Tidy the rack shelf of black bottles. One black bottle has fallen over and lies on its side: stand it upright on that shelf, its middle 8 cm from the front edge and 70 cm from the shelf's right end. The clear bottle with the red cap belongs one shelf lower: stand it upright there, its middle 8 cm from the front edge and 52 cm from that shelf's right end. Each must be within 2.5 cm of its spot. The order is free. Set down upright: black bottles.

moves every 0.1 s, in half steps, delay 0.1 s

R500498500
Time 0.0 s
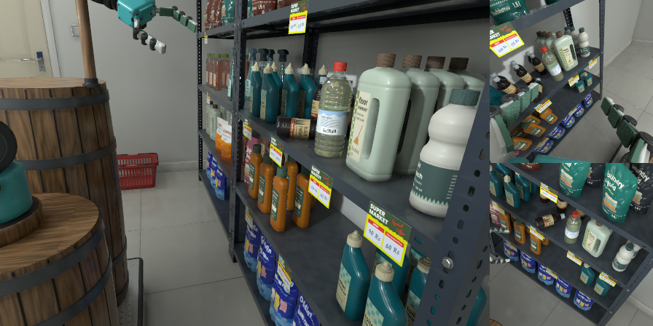C520 R461492451584548475453543423116

R511508509498498501500
R530524526495496503496
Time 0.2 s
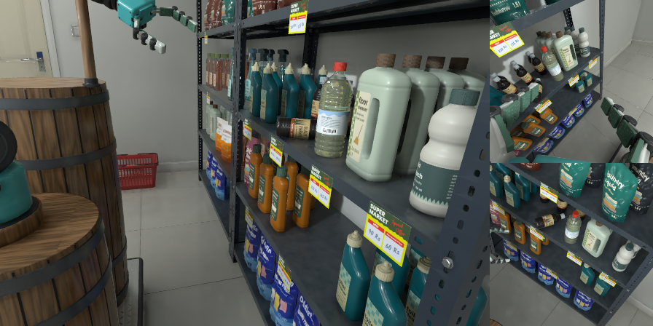C520 R462493452584548475453543423116

R547536541493492507500
R559546552491490511493
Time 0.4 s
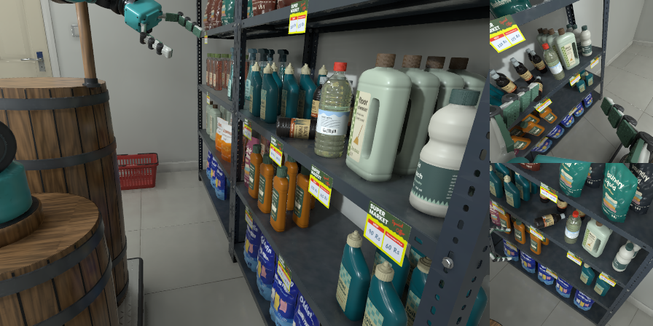C520 R466496455584549476454540421116

R564552556489488512500
R565554557488488511500
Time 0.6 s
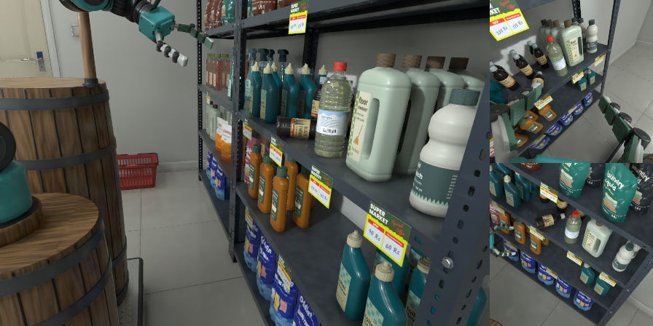C520 R473502461583551477456535417109

R565554557490488509497
R565554557491488511494
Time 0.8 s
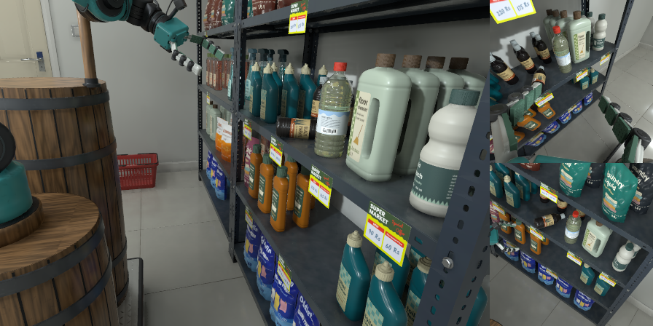C520 R480508467582553478458529414108

R564552556491488511500
R564552558491488511500
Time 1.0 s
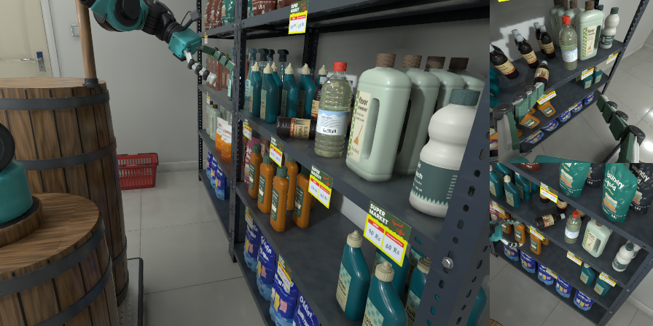C520 R488514473580556479461524411103

R565552557491488511500
R564552556491488511495
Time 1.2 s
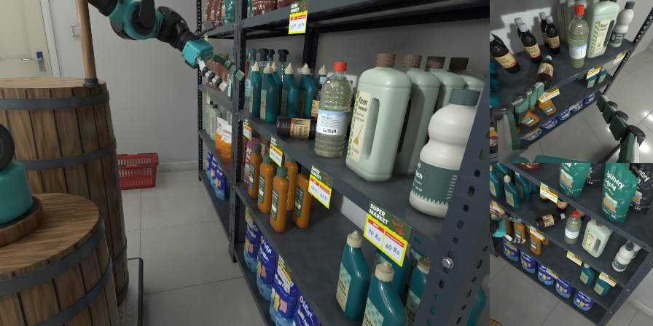C520 R495520480579558481464519409103

R564552556491488511500
R564552556488488511497
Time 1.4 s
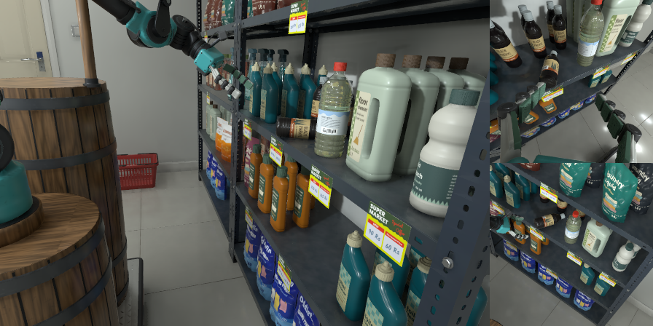C520 R503527486577561482467514407098

R562552557490488509500
R561550555491488511500
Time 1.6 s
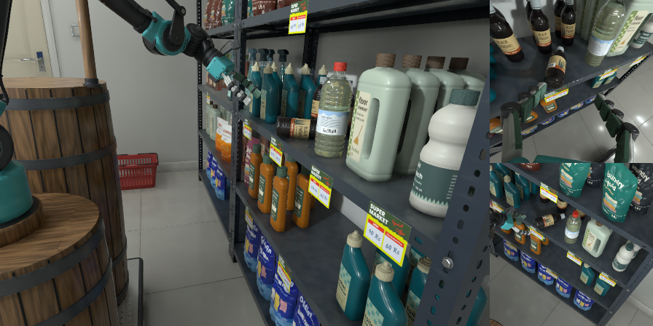C520 R510533492576563482471508405096

R553544546492488510500
R542532537494490506500
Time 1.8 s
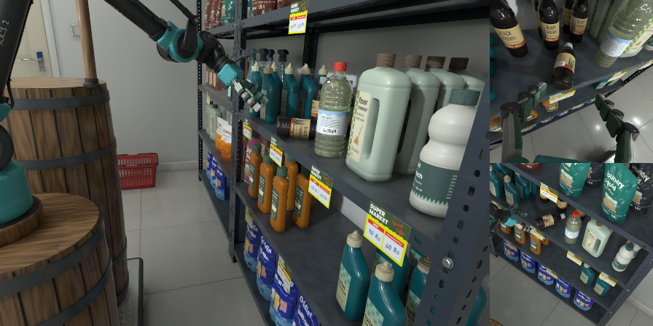C520 R517539498574565483475503403096

R525518522498494504500
R508506509498498501500
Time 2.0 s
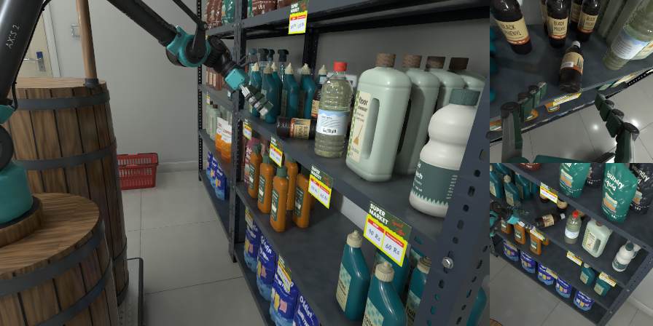C520 R522542502573567484478500403096

hold
hold
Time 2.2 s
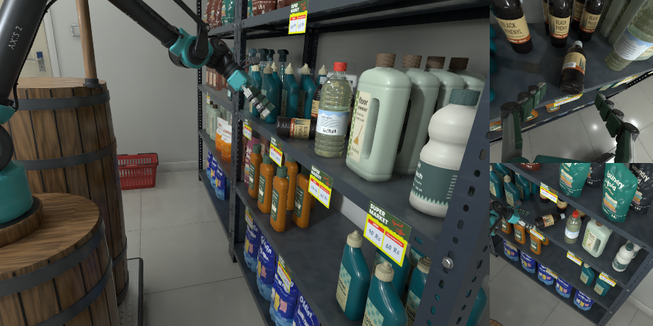C520 R522543502573567483478500402096

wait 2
R497496499
R496494501
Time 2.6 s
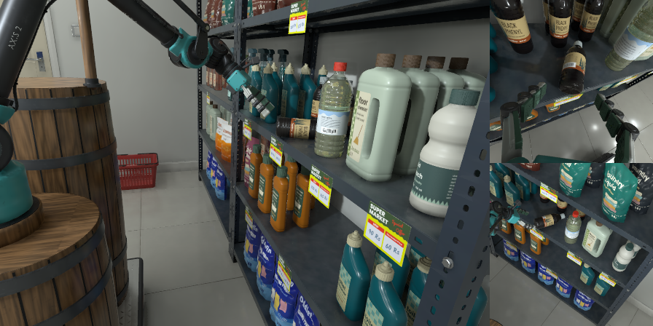C520 R522543502573567484478500402096

hold
R497496499
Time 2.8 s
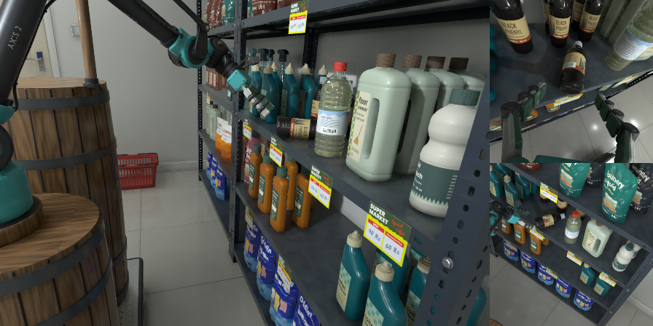C520 R522542502573567484478500402096

hold
hold
R517504496500500510500
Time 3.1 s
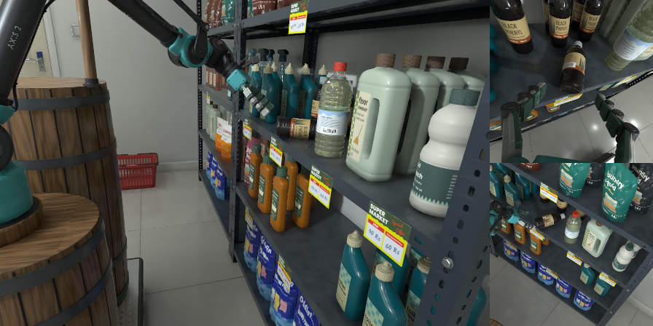C520 R522542502573567484478500402096

R534514494500502522500
R548522489499502530500
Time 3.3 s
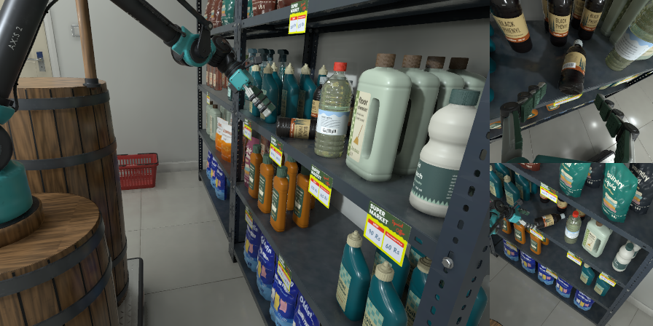C520 R524543502569571483478499402096

R554524487499502534500
R560524486500502536500
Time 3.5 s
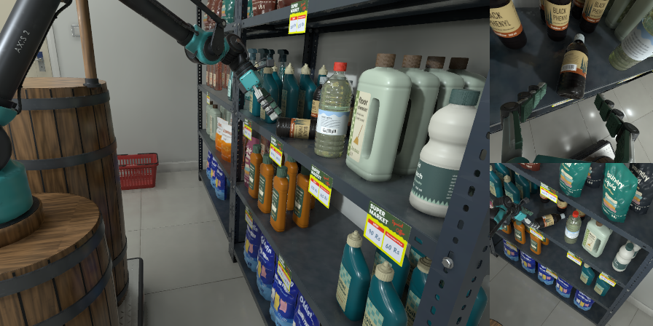C520 R530546501559578482477495403096

R560524486500502536500
R556522486501502531500
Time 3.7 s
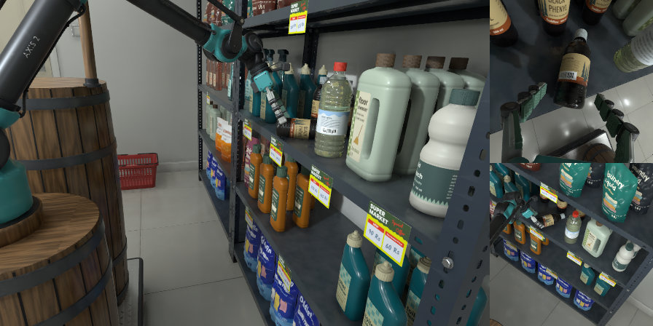C520 R537549499548586482477492403096

R550520488502502525460
R543516488505502521460
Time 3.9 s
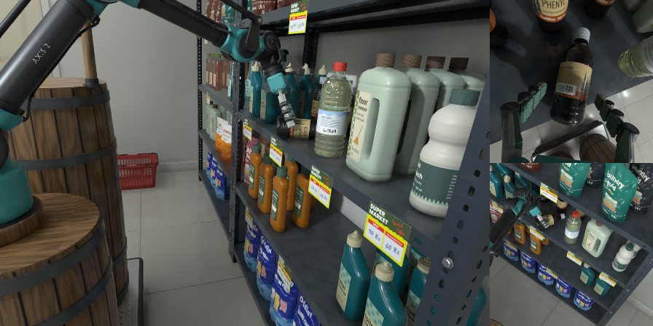C520 R543552498537591482478490403096

R535510491504500517460
R518504495
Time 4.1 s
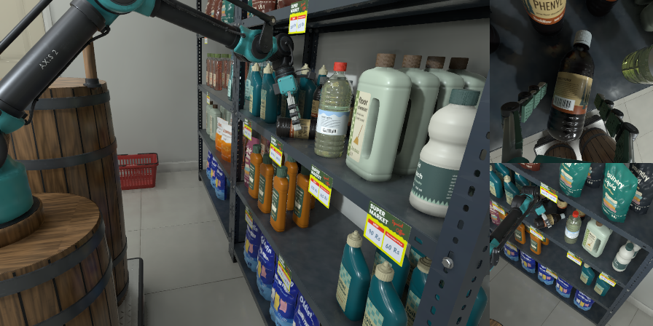C520 R548554497530594483478490403092

R503500498500500500462
hold
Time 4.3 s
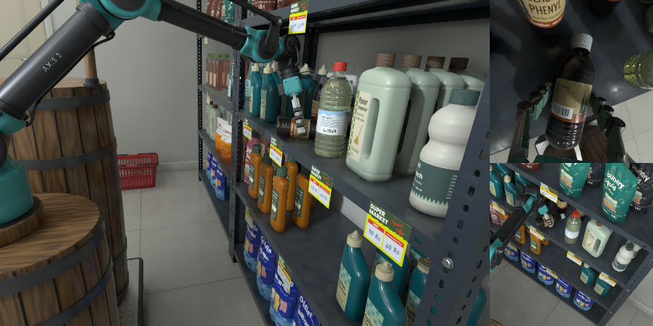C520 R550555496528595484478490403068

R498498501500500500500
R498498501
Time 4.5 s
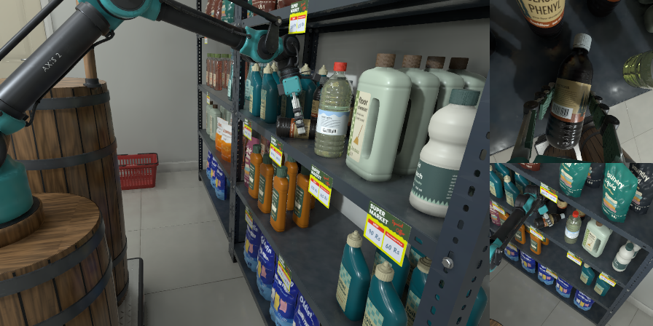C520 R550555496528595483478489403062

R498498501
hold
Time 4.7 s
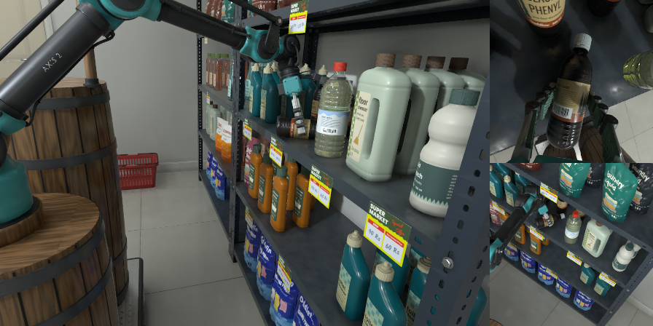C520 R550555496528595483478489403060

hold
R498486504500498490500
R499474506501496480500
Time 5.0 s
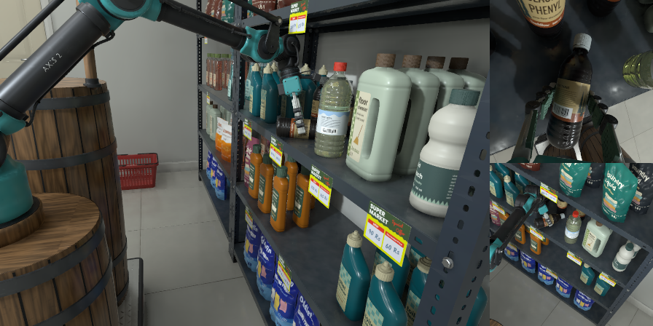C520 R550555496528595483478489403060

R497464507503492472500
R497460507502490467500
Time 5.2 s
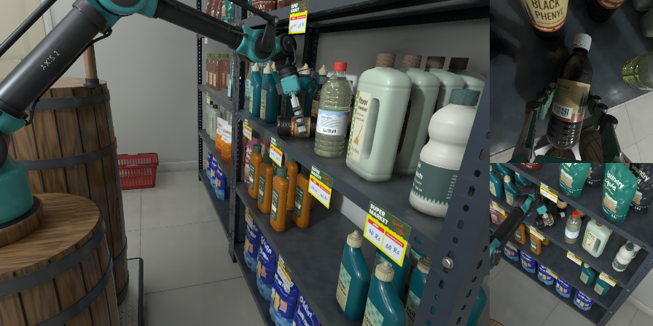C520 R550553497535592484479491403060

R496462508502490467500
R495468511502492467500
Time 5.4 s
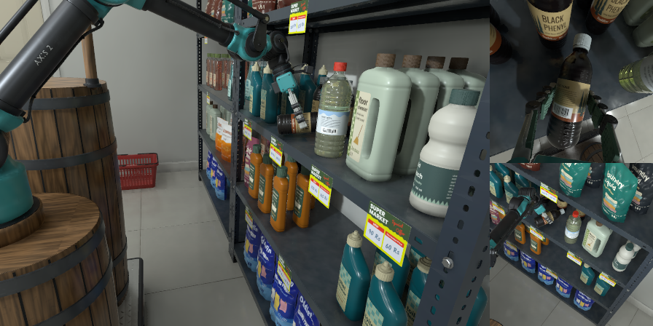C520 R550549498546588487482494402059

R495474511503492464500
R496476508503490464500
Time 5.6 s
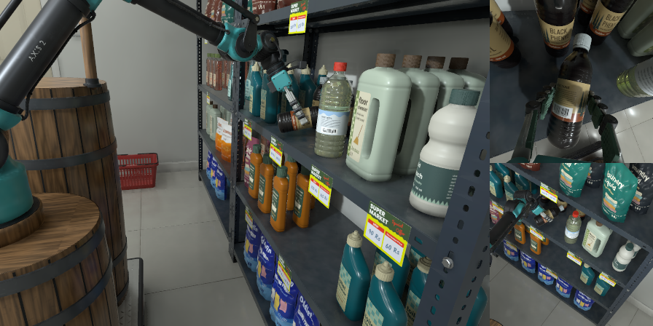C520 R550546499557581489485497401059

R496478508501490466500
R497480509502490467500
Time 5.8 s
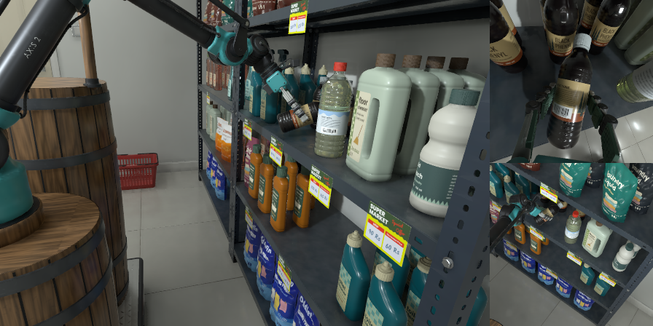C520 R550544500568573492488500401059

R497482509502490467500
R496482508501490466500
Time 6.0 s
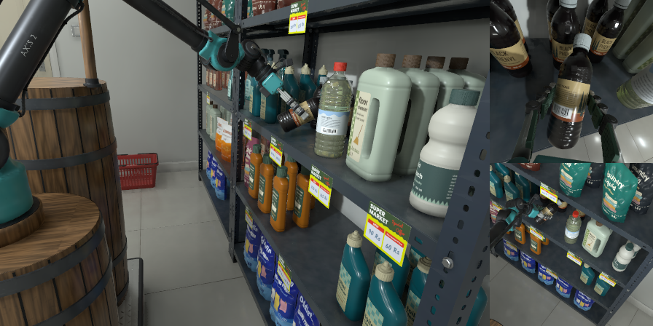C520 R550542501577563495492502400059

R495482511501492466500
R495484511504492466500
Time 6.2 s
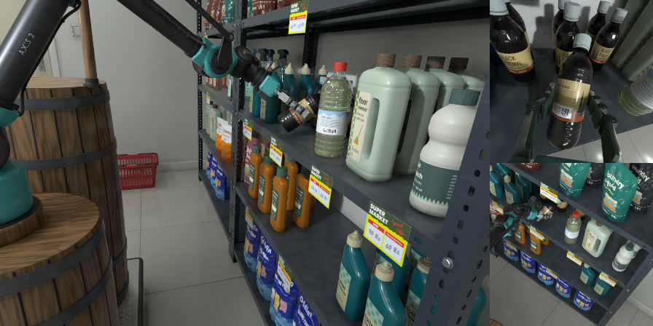C520 R550541502585553499496503400059

R496488508504490466500
R496488508502490467500
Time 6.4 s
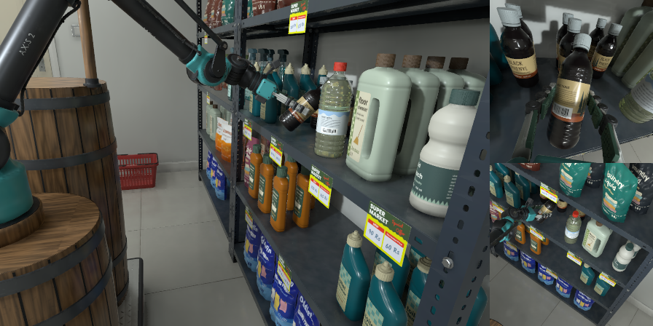C520 R549540503591541502500505400059

R497490509502492467500
R497492509501492466500
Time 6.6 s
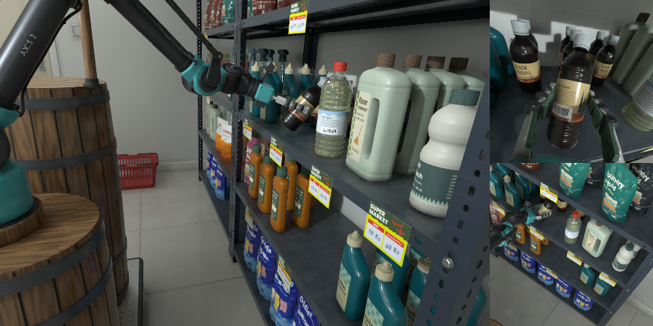C520 R549539504596529506505506400059

R496494508501490466500
R494494509502490467500
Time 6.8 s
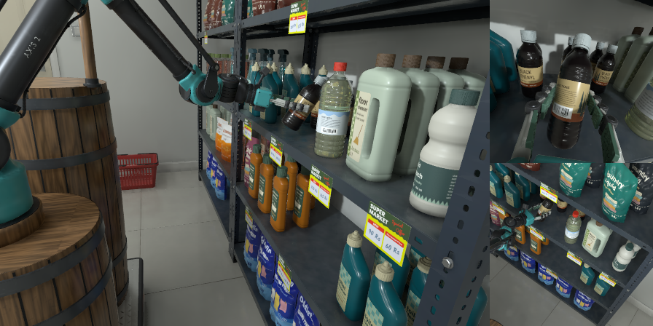C520 R549538505598516510509505401060

R496496508502492467500
R497498509501492466500
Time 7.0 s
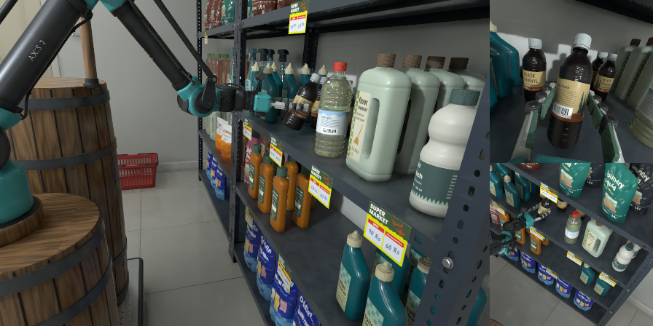C520 R548538506599503514514505401060

R497502509501492466500
R496506508502492467500
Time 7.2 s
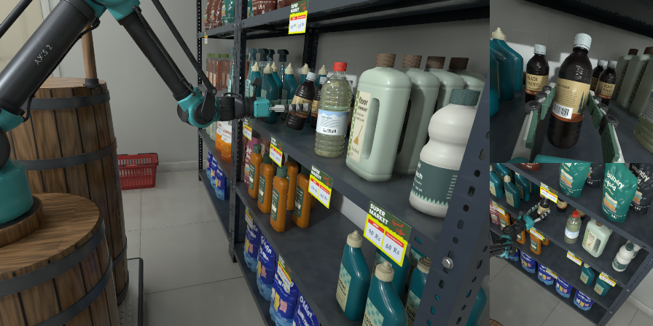C520 R548538507598491517517503402060

R496506508501492473500
R494504506501494480500
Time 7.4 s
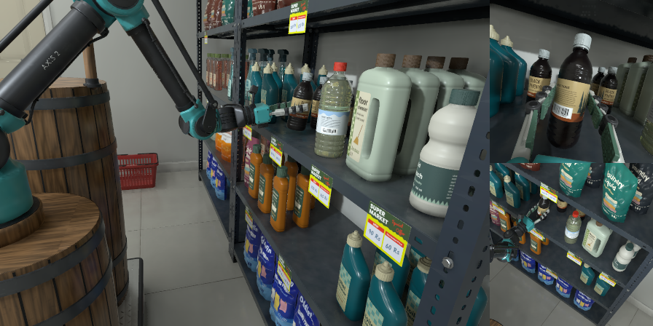C520 R548540508596478520521502402060

R495500503502496489500
R498496501
